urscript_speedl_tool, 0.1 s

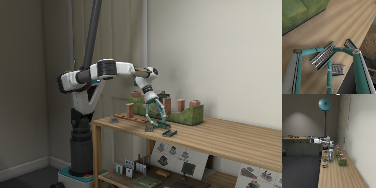R 119 566 2096, 37 81 -46, -42 -29 -86, 41, tips 0 -29 198, 19 11 197, -25 17 199. Camera 1390, 0 18 98, 100 0 0

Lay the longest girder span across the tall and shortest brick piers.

speedl(in_tool([0.058, 0.005, -0.150, 0.00, 0.00, 0.00]), a=5)
rq_move(219)
set_thumb([0.000, 0.000, 0.000])
set_index([0.000, 0.000, 0.000])
set_middle([0.000, 0.000, 0.000])
